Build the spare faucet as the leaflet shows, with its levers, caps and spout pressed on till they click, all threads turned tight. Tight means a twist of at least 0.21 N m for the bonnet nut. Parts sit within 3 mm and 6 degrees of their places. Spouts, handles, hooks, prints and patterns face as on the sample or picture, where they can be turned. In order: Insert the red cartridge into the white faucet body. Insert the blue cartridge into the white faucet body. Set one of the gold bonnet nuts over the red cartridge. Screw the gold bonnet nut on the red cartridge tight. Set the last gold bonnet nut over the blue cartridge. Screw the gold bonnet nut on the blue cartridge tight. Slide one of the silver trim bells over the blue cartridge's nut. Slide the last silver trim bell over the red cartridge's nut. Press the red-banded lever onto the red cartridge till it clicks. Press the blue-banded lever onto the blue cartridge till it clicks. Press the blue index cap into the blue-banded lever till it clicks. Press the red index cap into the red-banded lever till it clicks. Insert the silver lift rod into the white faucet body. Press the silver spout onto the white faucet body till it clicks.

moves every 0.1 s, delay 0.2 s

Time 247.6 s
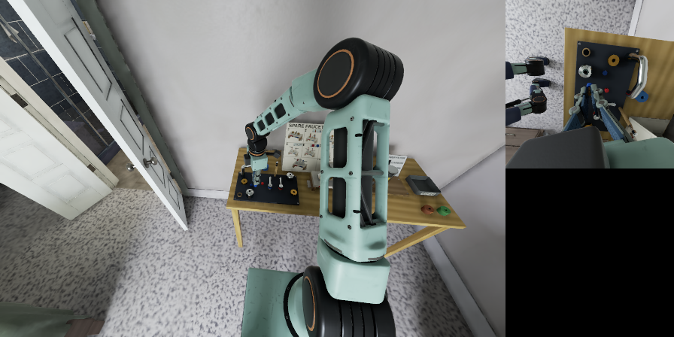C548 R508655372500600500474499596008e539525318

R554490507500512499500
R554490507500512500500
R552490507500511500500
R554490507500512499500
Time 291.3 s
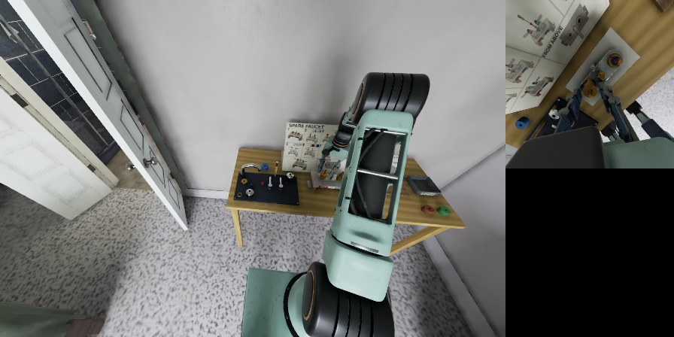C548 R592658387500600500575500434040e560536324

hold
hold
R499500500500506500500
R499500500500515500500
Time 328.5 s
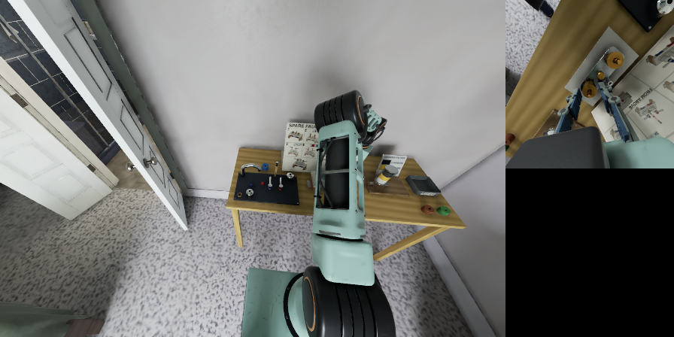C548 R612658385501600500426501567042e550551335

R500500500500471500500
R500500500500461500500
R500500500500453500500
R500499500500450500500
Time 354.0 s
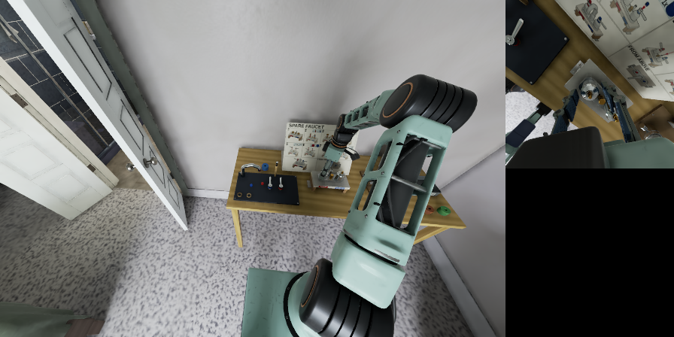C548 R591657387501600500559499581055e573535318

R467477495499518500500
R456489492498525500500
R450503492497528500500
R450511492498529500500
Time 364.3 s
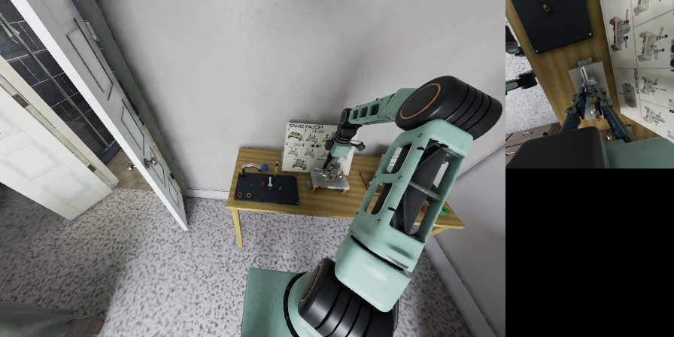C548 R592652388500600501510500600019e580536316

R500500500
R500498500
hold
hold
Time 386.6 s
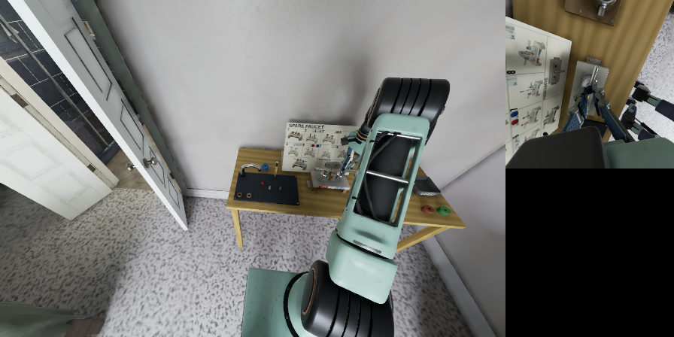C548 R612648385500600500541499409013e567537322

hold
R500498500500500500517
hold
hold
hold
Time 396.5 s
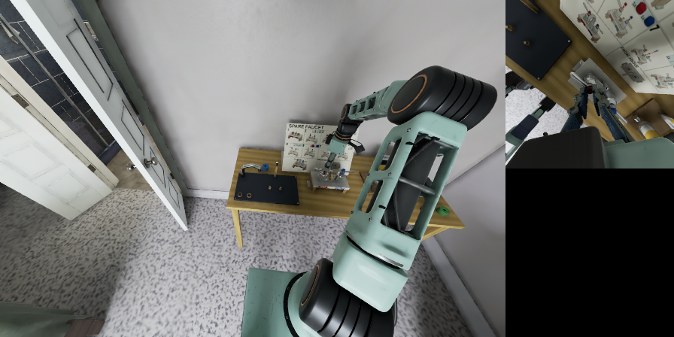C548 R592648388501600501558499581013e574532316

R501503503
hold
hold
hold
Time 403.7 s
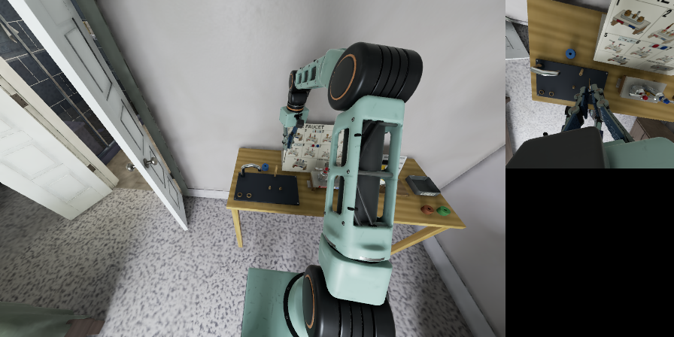C548 R544625400500600500594500533010e544525318

R554498493499511500500
R553499494500511499500
R553499494500511499500
R553500494500512500500
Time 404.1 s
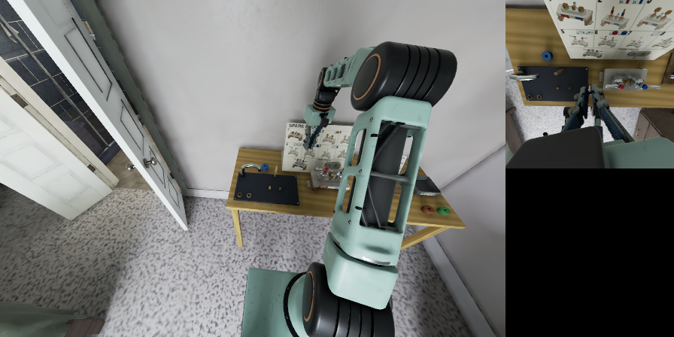C548 R568623397500600499599500517010e553524316

R553503493500512500500
R550506493500511499500
R541511495500509499500
R531515497500506499500
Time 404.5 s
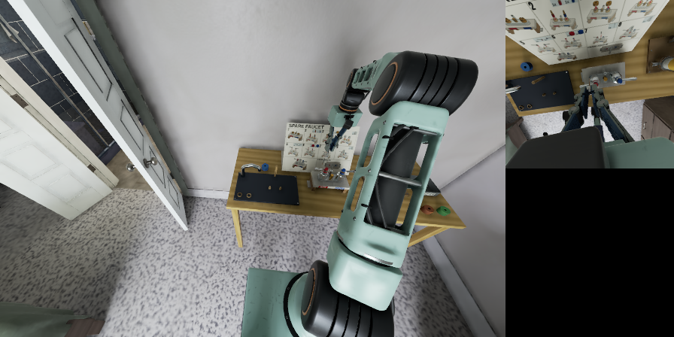C548 R594624393500600499600500497010e564528316

R518515499501503499500
R507512499
R502506499500501500500
hold
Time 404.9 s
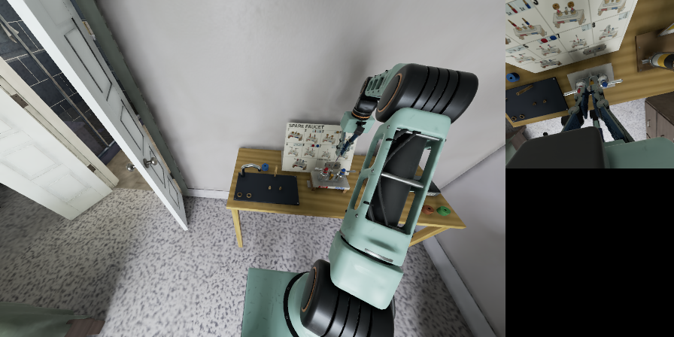C548 R603630392501600500600499491010e567531317

hold
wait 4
R499502500
R499505499
R499507499
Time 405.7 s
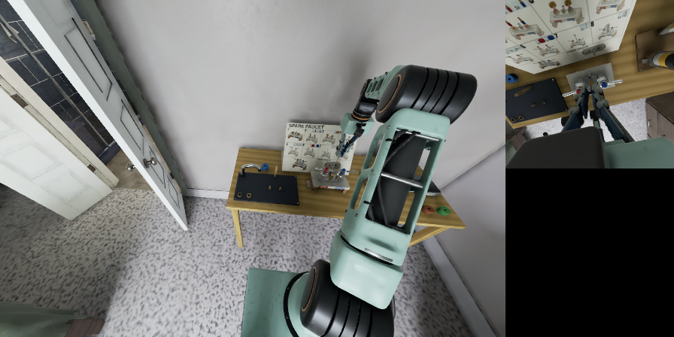C548 R603631392501600499600499490010e568532317

R500507500
R500507500
R500506500
hold
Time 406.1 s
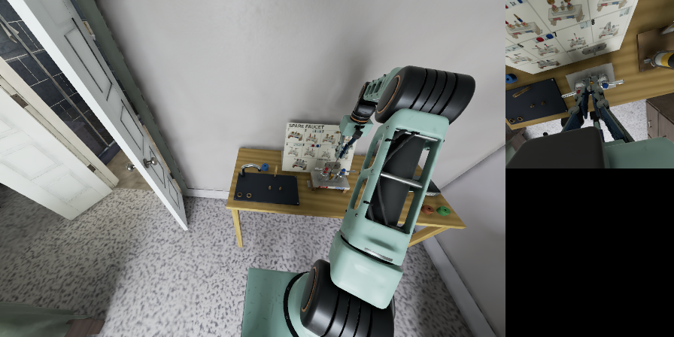C548 R603633392501600499600499490010e568532318

hold
hold
R500505500
R500510500
R500515500
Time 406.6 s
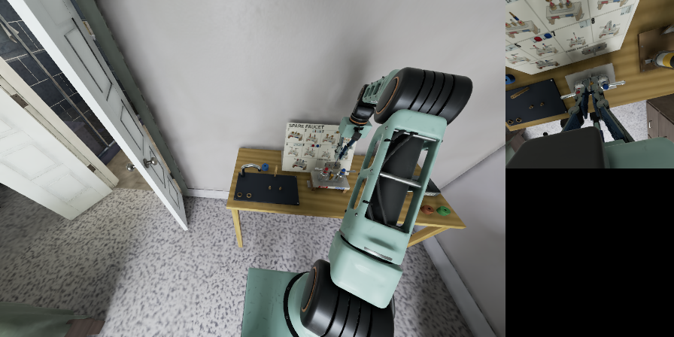C548 R603635392501600499600499490010e568533318

R500516500
R500517500
R500517500
R500516500
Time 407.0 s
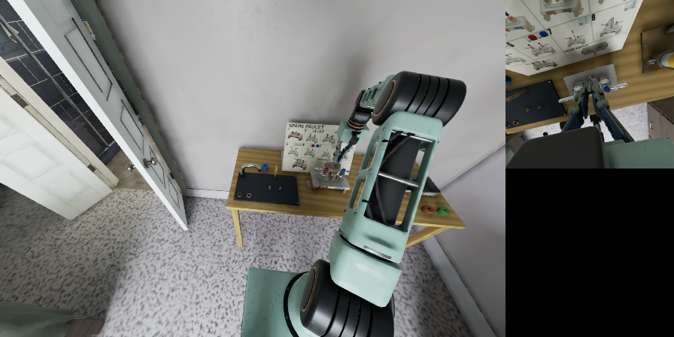C548 R603641392501600499600499490010e569535320

R500516499
R500515500
R500514500
R500511500
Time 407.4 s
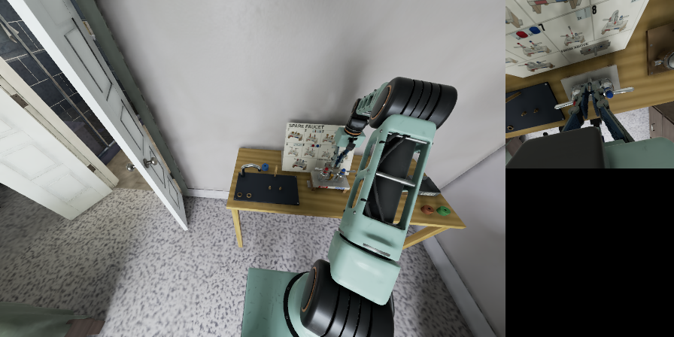C548 R603649392501600499600499490010e570539322

R500508500
R500504500
hold
hold
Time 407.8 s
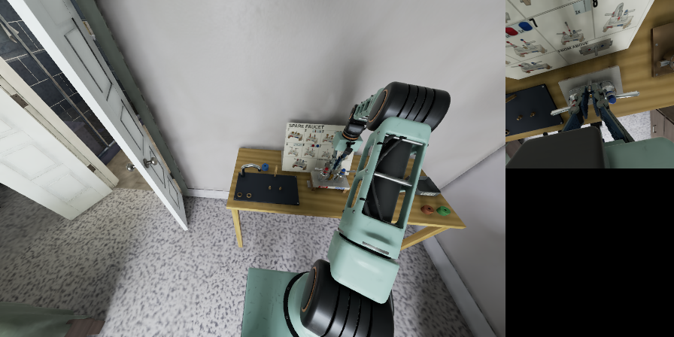C548 R603653392501600499600499490010e570540323

R500501500500500500517
hold
hold
hold
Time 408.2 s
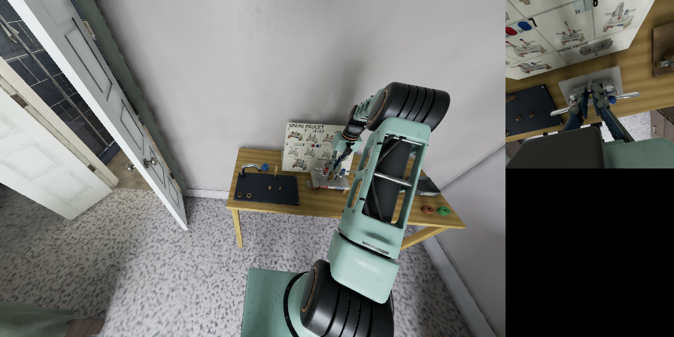C548 R603654392501600499600499490020e570540323

hold
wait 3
R499493500
R497485500500499500500
R488474501500495500500
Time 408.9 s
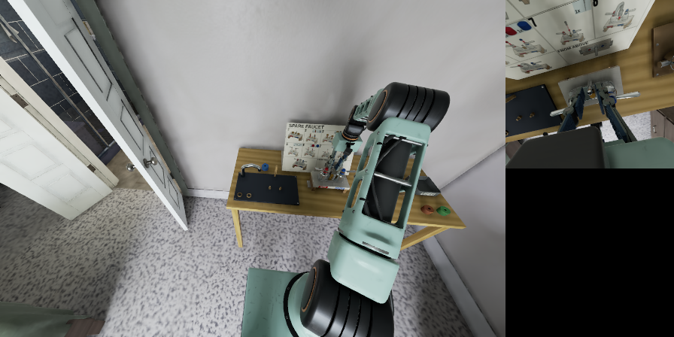C548 R603653392501600499600499490027e570540323

R477469502500490500510
R464473503500485500500
R453483503500481501500
R448492504500478501500
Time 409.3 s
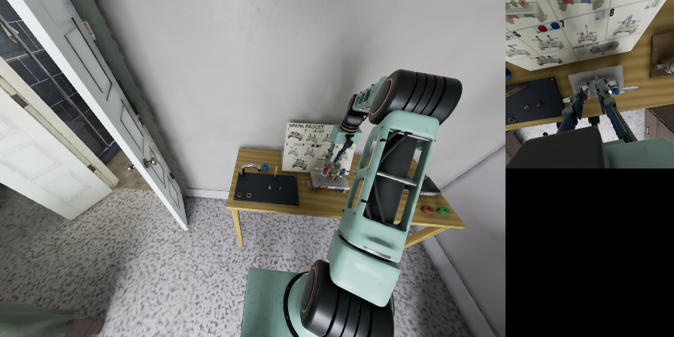C548 R593641393501600500600499505037e565532319

R446497504500477501500
R446500504500477501500
R447501504500478501500
R445502504500478501500
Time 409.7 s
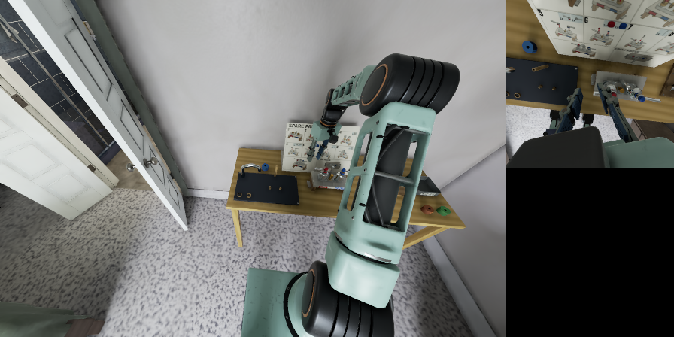C548 R572639395500600500594500534037e559528318

R446502504500477501500e487500504
R446501504500477501500e488501505
R447501504501478501500
R445502504501477501500
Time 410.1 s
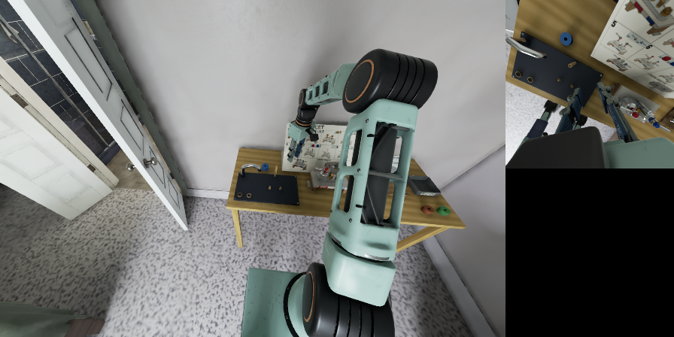C548 R548640396499600500576501565037e552528319

R446502504501478501500
R447501504501478501500
R447502504501478501500
R447506504501478501500
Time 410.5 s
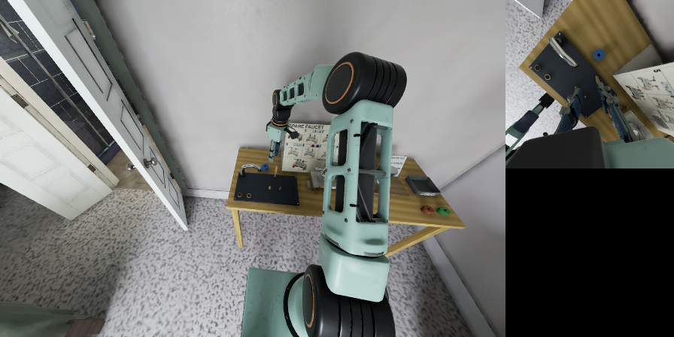C548 R521640399498600500546501589037e543530323

R450509504501479501500
R459514503501483500500
R470517502501488500500
R483516501500493501500
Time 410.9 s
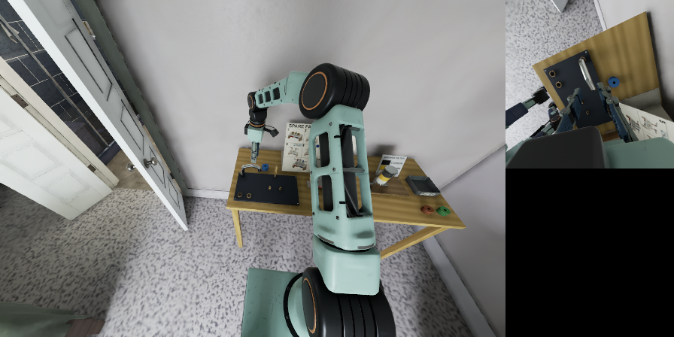C548 R502644400497600500519500598037e536535327

R494512501500497501500
hold
R500502500
hold
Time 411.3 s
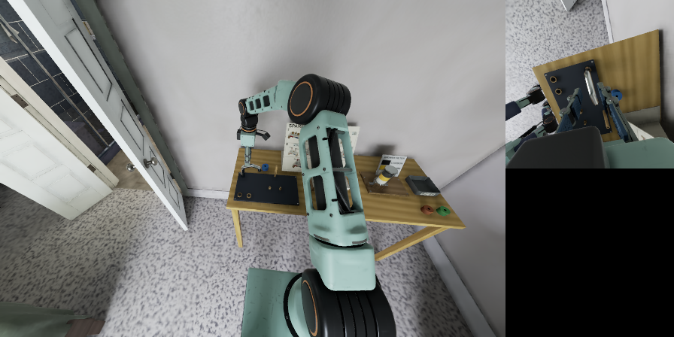C548 R495650401497600500510500600037e532540330

hold
hold
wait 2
R500506501501500500500
R500513501
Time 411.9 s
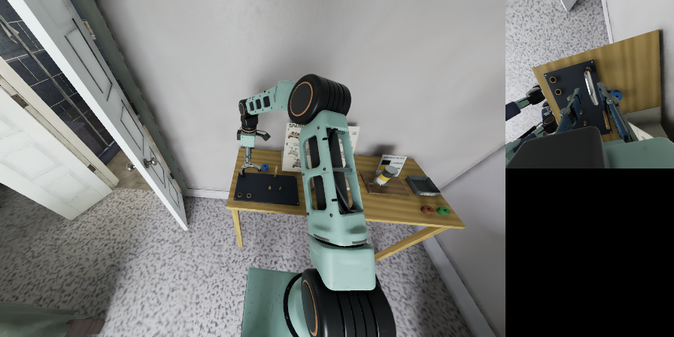C548 R495650401497600500510500599037e532540330

R500519500
R501521500
R500517500
R500511500
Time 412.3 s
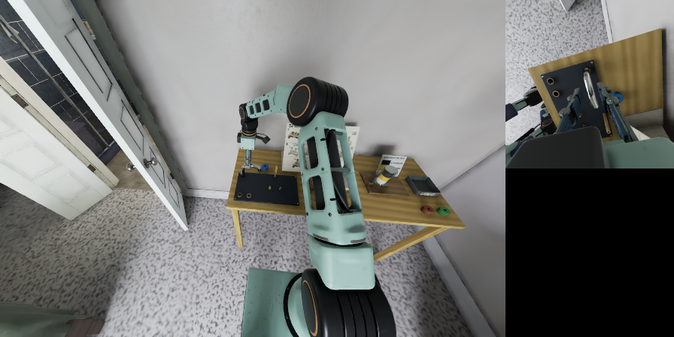C548 R496656401497600501510500599037e532543332

hold
R500501500
R499500500500500500471
hold
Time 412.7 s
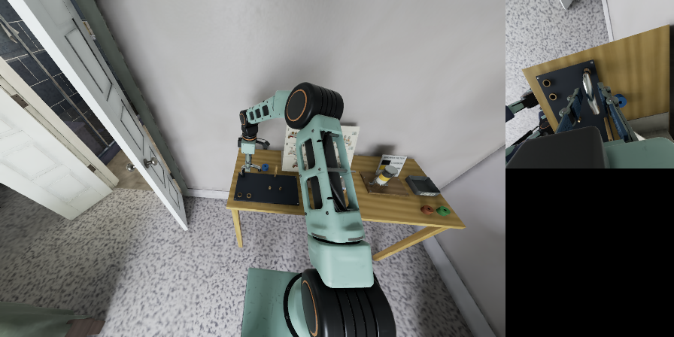C548 R496660401497600501510499599037e532545333

R500500500
hold
hold
hold
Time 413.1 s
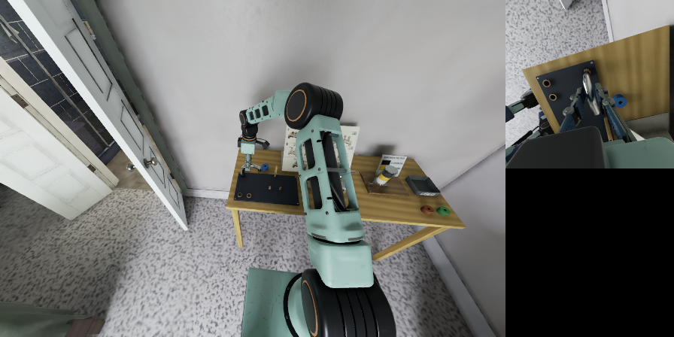C548 R495660401497600501510500599019e532545333

hold
hold
R500493500
R501484500500501500500
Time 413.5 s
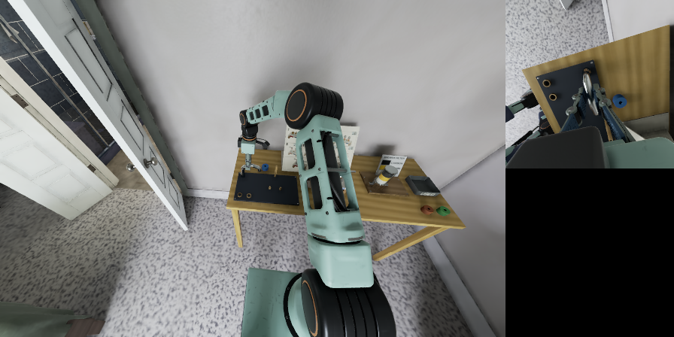C548 R496660401497600501510500599016e532545333

R505471499500503500500
R513463498500505500500
R527463495500511500500
R539469492499516500500
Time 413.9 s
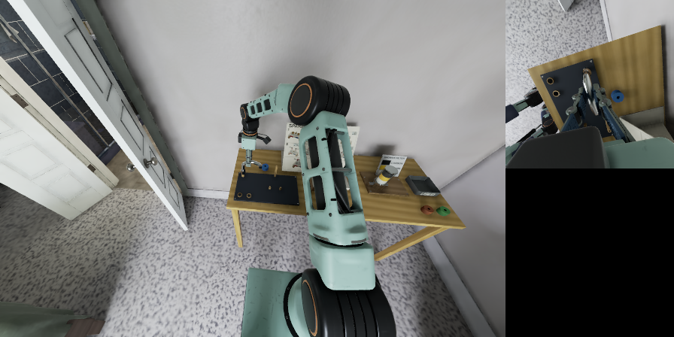C548 R498649400497600501514499599016e534538329

R547477490498519500500
R550482489498521499500
R551486489499522499500
R552487490499522499500
